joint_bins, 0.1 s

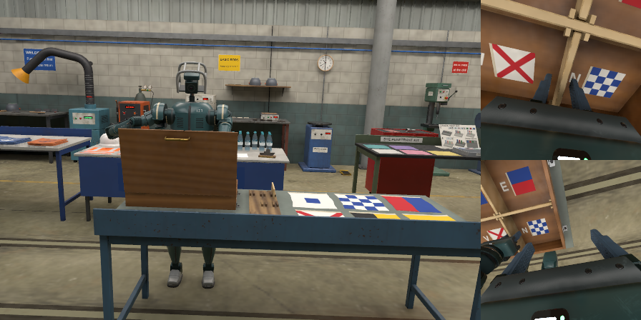R joints 44 61 -38 123 78 -110 50, 367 -289 230, -1 -1 -100, 0 -100 1, 110. L joints 53 2 -87 88 53 -89 84, 341 -79 42, 1 -1 -100, -2 -100 1, 36. Torso joints 483. Base. Camera 2500 333 663, -98 0 -20, 0 100 3

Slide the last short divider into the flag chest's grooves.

128 128 128 128 128 128 128 255 129 128 129 130 129 127 129 84 128 128 128 128
